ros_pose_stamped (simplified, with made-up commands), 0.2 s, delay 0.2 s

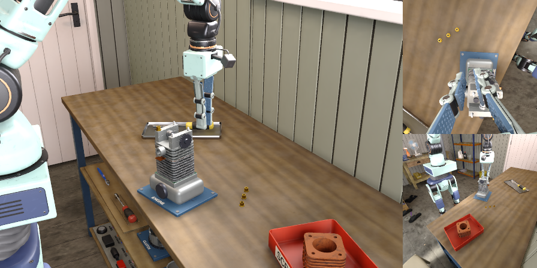R 494 162 246, -1 0 -100, -78 -63 0, 18. Base. Camera 97 -823 680, 33 85 -41, 93 -38 -3
pose: {position: {x: 0.4935, y: 0.1623, z: 0.2455}, orientation: {x: -0.902, y: 0.431, z: 0.004, w: 0.001}}
gripper: {position: 0.0183}
base: {forward: 0.0000, left: 0.0000, turn_left: 0.000}

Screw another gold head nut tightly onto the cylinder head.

pose: {position: {x: 0.5323, y: 0.1307, z: 0.1800}, orientation: {x: -0.984, y: 0.180, z: 0.001, w: 0.004}}
